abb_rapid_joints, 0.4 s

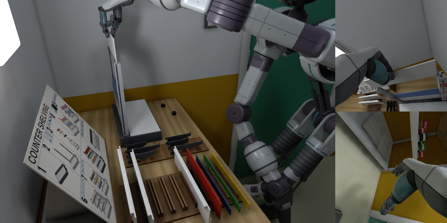R joints 50 0 -122 67 9 -109 108, 234 -2 364, -10 -67 -73, 98 -18 3, 119, tips 21 -14 152, 30 130 154, 6 130 154. L joints 137 5 -91 64 63 -92 78, 906 -102 1315, 15 7 -99, -91 -38 -16, 0, tips 21 -52 152, 25 -68 154, 9 -56 78. Torso joints 454. Base. Camera 838 1021 1534, -13 -87 -48, -99 16 -3
T_ROB_R: MoveAbsJ [50.0,-0.3,-122.5,66.7,9.1,-109.2,108.5], vmax, fine, tool0;
T_ROB_R: g_MoveTo 119.0;
T_ROB_R: Set_thumb [21.3,-13.6,151.9];
T_ROB_R: Set_index [29.9,129.7,153.6];
T_ROB_R: Set_middle [5.8,130.3,154.5];
T_ROB_L: MoveAbsJ [136.9,5.2,-91.0,64.2,62.7,-91.9,77.8], vmax, fine, tool0;
T_ROB_L: g_MoveTo 0.0;
T_ROB_L: Set_thumb [21.1,-51.6,152.4];
T_ROB_L: Set_index [25.0,-67.9,154.5];
T_ROB_L: Set_middle [8.8,-56.1,78.5];
Set_torso [453.7];
Set_base [0.0,0.0,0.0];

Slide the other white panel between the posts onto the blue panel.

T_ROB_R: Set_thumb [21.2,-13.5,151.9];
T_ROB_R: Set_index [30.0,129.5,153.6];
T_ROB_R: Set_middle [5.7,130.2,154.5];
T_ROB_L: MoveAbsJ [136.2,5.4,-90.6,64.7,62.4,-91.5,79.1], vmax, fine, tool0;
T_ROB_L: Set_thumb [29.9,-96.7,126.3];
T_ROB_L: Set_index [34.6,-22.6,125.6];
T_ROB_L: Set_middle [8.8,-56.1,78.4];
Set_base [-0.1,0.0,0.0];
